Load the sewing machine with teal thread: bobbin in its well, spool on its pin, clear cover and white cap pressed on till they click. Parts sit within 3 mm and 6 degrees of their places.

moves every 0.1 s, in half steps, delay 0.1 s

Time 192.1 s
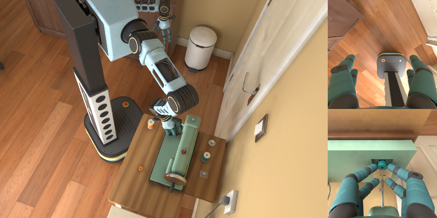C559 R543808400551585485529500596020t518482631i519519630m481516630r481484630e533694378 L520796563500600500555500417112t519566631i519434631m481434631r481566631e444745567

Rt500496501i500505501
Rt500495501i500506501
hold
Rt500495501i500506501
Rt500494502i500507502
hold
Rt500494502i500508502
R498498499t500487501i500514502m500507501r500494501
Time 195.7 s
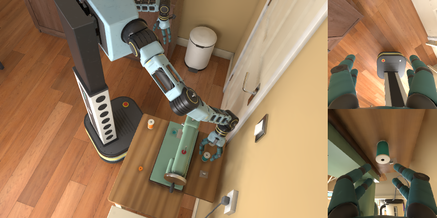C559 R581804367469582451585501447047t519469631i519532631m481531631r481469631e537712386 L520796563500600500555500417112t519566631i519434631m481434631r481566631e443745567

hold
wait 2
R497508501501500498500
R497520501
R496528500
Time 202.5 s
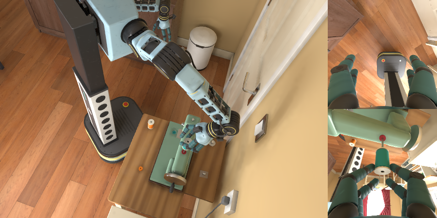C559 R542741356443582502497501400029t519478631i519523631m481515629r481485629e518650381 L520796563500600500555500417112t519566631i519434631m481434631r481566631e443745567

R497562501t500503500i500495499m500503501r500497501
R499556502m500503501
R497546501t500503499m500502500
R496534502m500501500
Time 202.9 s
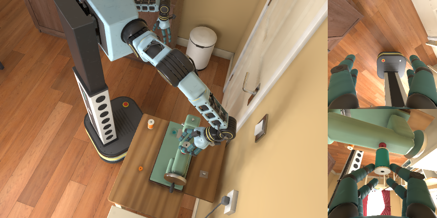C559 R542751356443582502497501400029t519477632i519523632m481518630r481482630e522655379 L520796563500600500555500417112t519566631i519434631m481434631r481566631e444745567

R496522502i500495499m500501500r500499500
hold
Rt500504499i500492498m500498500r500502499
Rt500505499i500490497m500496499r500504499
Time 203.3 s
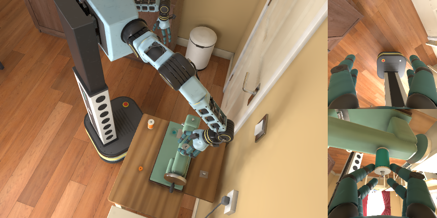C559 R542755356443582502497500400029t519478631i519523632m481518630r481482630e523657379 L520796563500600500555500417112t519566631i519434631m481434631r481566631e443745567

Rt500506499m500495499r500504499
Rm500497499
Rt500504499i500493498m500499500r500501500
Rt500501499i500498499m500501500r500499500
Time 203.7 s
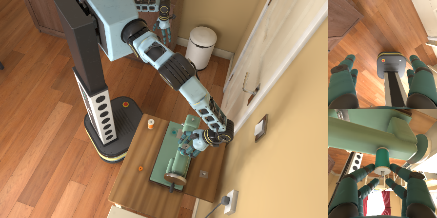C559 R542755356443582502497500400030t519477631i519523631m481515629r481485629e523657379 L520796563500600500555500417112t519566631i519434631m481434631r481566631e444745567

Rt500499500i500501500m500503500r500497500
Rt500497500i500503500m500505500r500495500
Rt500495500i500505500m500507500r500494500
Rt500494500i500506500m500510501r500490501
Rt500497500i500503500m500509502
Rr500493501
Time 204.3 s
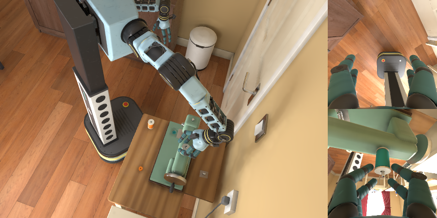C559 R542755356443582502497500400040t519472631i519528631m481523630r481477630e523657379 L520796563500600500555500417112t519566631i519434631m481434631r481566631e444745567

R497496501m500504501r500496501
R497480501
R497460501
R498440499500498500500
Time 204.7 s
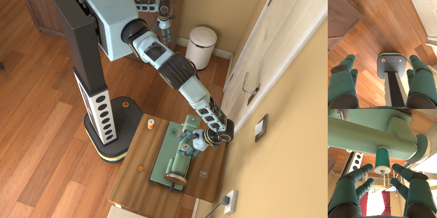C559 R542753356443582502497500400041t519472631i519529631m481528631r481472631e522655379 L520796563500600500555500417112t519566631i519434631m481434631r481566631e444745567

R500430500500494500500
R510442499499482497500e489466517
R523462498500468493500
R534482495500458493500
